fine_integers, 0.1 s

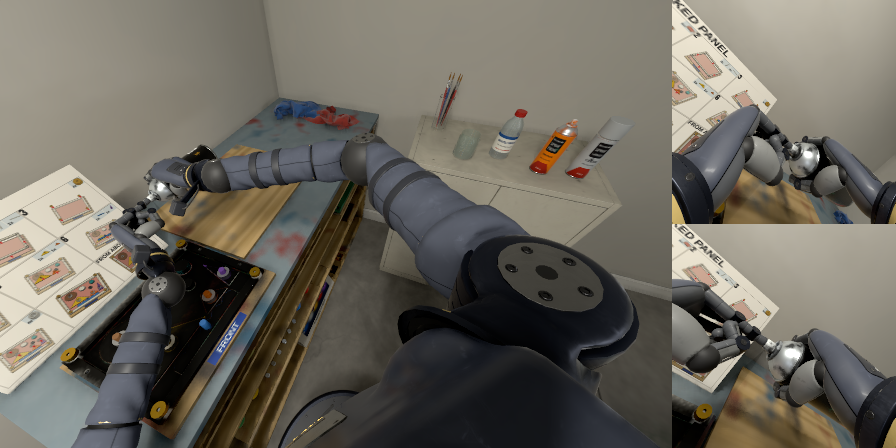R 758 -24 1072, 52 26 -81, 69 43 58, 32, tips 12 23 122, 19 75 124, 4 65 124, -12 70 121, -28 102 103. L 712 23 1095, 76 -64 9, -61 -76 -24, 0, tips 21 -44 81, 17 -50 125, 6 -43 75, -10 -40 66, -22 -39 60. Base. Head -40 49. Camera 110 -50 1497, 50 -42 -75, -64 -77 0
75750,-2366,107238,13351,23484,7211,3167,1174,2340,12207,1948,7485,12396,360,6528,12413,-1220,7008,12107,-2802,10247,10317,71183,2340,109473,17109,-8768,20482,0,2101,-4396,8051,1678,-5023,12521,610,-4348,7454,-989,-4024,6599,-2248,-3900,5959,0,0,0,-6997,8548

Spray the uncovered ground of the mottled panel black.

75165,-1381,107468,13062,23562,7167,1655,1661,4918,11598,2049,5998,12210,417,6134,12213,-1196,6719,12044,-2792,10250,10314,71389,1674,109598,17044,-8857,20418,0,2162,-4413,8074,1552,-5680,12617,611,-4368,7453,-991,-4025,6590,-2239,-3870,5985,1,2,1,-7021,8548
